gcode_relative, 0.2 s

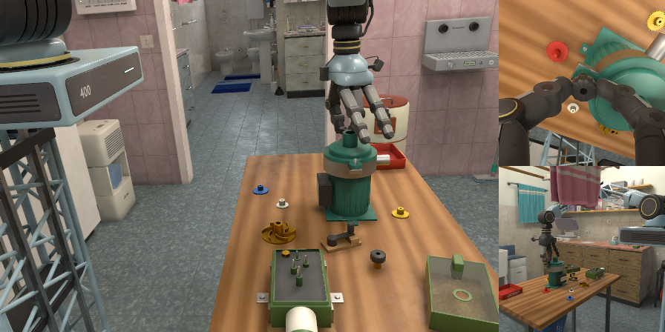R 642 261 187, 0 0 -100, 39 -92 0, 22, tips 0 -22 176, 30 126 156, 0 24 180, -30 126 156. Base. Camera 486 -658 488, -8 92 -39, 100 6 -7

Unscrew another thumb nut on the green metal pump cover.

G91 G1 X0.0 Y-0.6 Z0.0 A0.0 B0.0 C17.1 S7.5
